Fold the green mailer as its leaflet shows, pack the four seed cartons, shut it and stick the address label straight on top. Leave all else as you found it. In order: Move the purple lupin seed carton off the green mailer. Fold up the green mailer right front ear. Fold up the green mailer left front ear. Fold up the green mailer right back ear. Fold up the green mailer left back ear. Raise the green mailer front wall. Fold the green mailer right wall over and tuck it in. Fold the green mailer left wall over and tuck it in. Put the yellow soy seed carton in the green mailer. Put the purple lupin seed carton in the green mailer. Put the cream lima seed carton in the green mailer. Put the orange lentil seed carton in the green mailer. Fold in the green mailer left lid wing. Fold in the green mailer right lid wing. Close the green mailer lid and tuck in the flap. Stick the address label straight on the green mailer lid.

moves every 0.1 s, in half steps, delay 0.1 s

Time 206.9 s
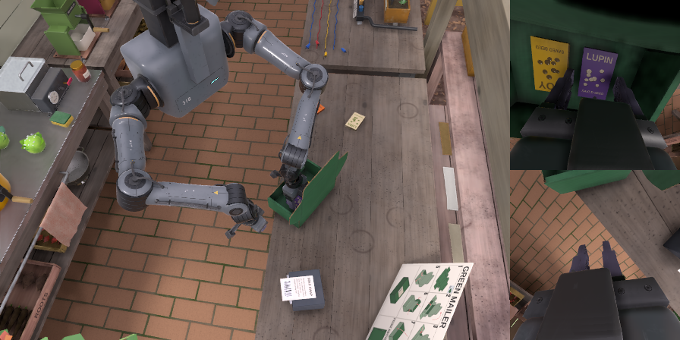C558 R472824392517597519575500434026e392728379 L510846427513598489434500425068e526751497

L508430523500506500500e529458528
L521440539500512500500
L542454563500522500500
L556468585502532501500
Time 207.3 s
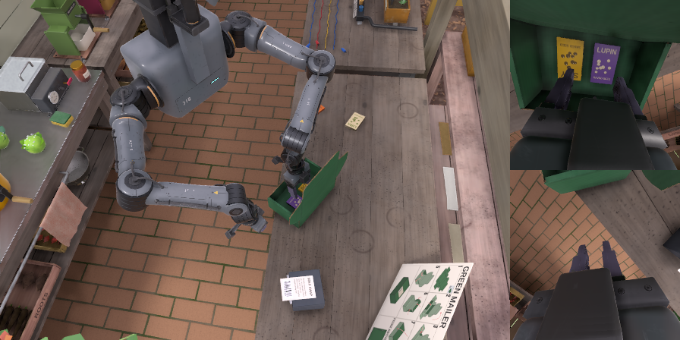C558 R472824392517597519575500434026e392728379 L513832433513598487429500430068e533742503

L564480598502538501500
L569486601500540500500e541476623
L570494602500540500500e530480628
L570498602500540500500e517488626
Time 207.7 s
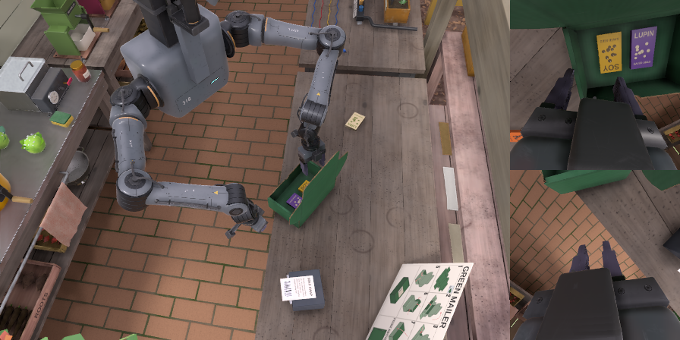C558 R472824392517597519575500434026e392728379 L528827455509598484412500453068e544737528

L571506605502540501500e507492624
L572510603500542500500e497492617
L572510603500542500500e488494611
L571508605500540500500e483490598
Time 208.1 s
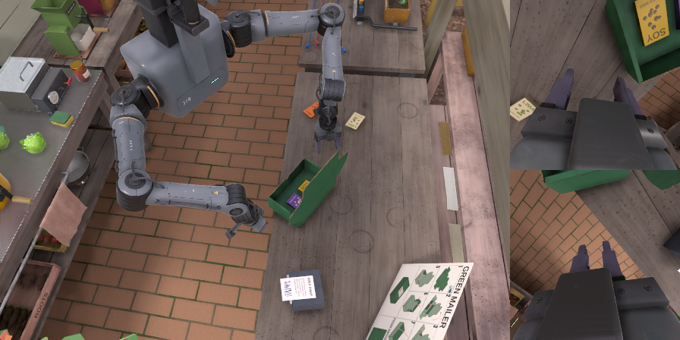C558 R472824392517597519575500434026e392728379 L544829478503598482402500483068e546735556

L570510602501540498500
L572510603501542498500
L572510603500542500500
L572510603500540500500
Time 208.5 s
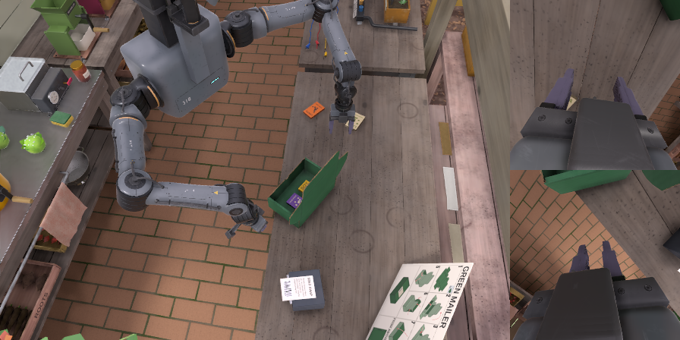C558 R472824392517597519575500434026e392728379 L559831501498598482401500514068e541733576

L570510602501540498500
L570510602501542498500
L566510597500540500500
L559508587500534500500
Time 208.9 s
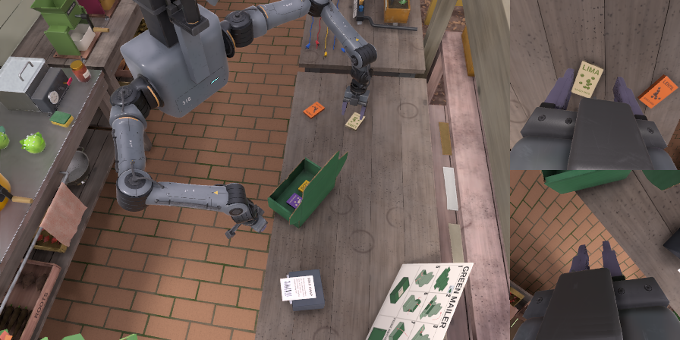C558 R472824392517597519575500434026e392728379 L575833524492598484410500543068e537733586

L545506565501526498500
L529504542501518498500
L514502519
hold
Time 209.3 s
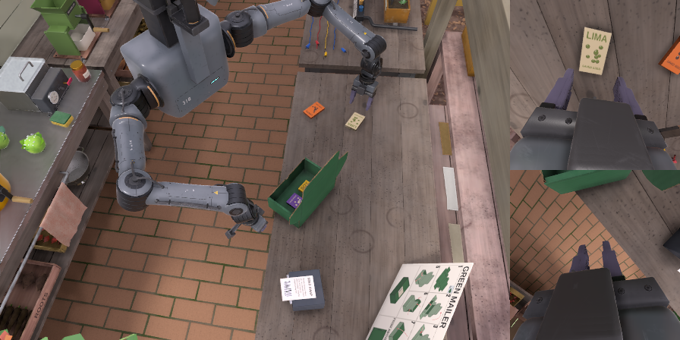C558 R472824392517597519575500434026e392728379 L584834537490598485419500558068e537734586

hold
L501500498
L501502498500500500503
L497512491e503498492
L491526482500502500500e507502486
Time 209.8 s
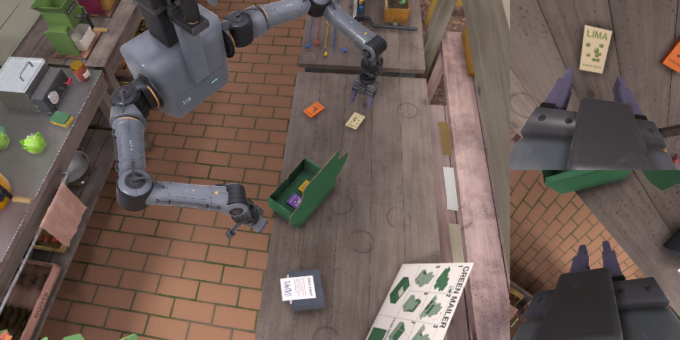C558 R472824392517597519575500434026e392728379 L584834537490598485419500558068e537734586

L486540471e510508478
L481550467e514510473
L484550470e512512472
L489544478500502500500e510516475
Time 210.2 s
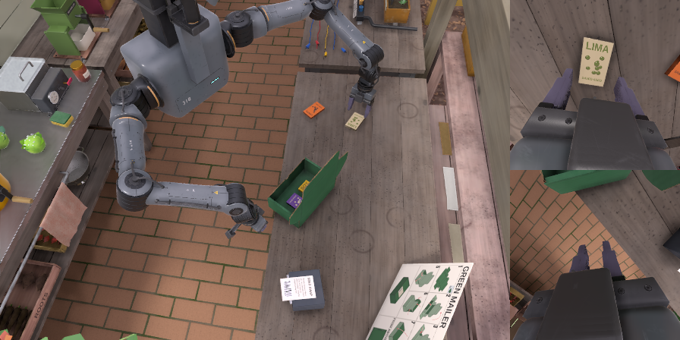C558 R472824392517597519575500434026e392728379 L581843532490598486419500559071e539735581

L493538485e506518480
L496530492
L498522499
L500514500
